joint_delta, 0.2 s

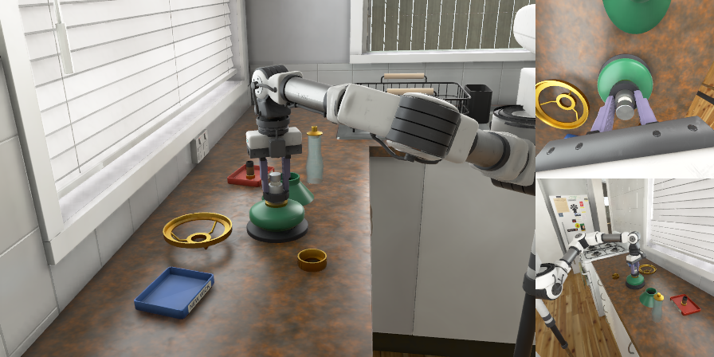R joints -52 113 85 98 67 91 -158, 738 -5 105, 0 0 -100, -94 -34 0, 34. Torso joints 581. Base. Camera 573 1006 513, 16 -92 -36, -99 -16 -4

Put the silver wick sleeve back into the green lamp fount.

R501500502501502500499530 B500500500
